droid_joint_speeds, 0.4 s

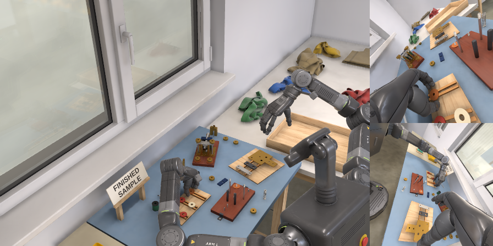R joints 131 63 -85 93 129 -90 -33, 449 -266 223, 0 0 -100, 26 96 -1, 96, tips 15 -12 123, 21 106 124, 4 106 125, -13 107 122, -28 104 102. L joints 93 37 -69 84 99 -71 -29, 584 108 25, 1 -3 -100, -31 95 -3, 38, tips 15 -21 124, 23 -73 125, 6 -73 125, -10 -40 66, -21 -39 59. Torso joints 160. Base. Camera -361 931 1167, 64 -54 -54, -67 -75 -4

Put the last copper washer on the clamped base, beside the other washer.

[0.00, 0.00, 0.00, 0.00, 0.00, 0.00, 0.00, 0.00, 0.000, 0.000, 0.000, 0.000, 0.000, 0.000, 0.000, 0.000, 0.000, 0.000, 0.000, 0.000, 0.000, 0.000, 0.000, -0.01, 0.00, 0.00, 0.00, -0.01, 0.01, 0.00, 0.68, 0.000, -0.011, 0.000, 0.000, 0.010, 0.000, 0.000, 0.010, 0.000, 0.000, 0.000, 0.000, 0.000, 0.000, 0.000, 0.000, 0.000, 0.000, 0.000]
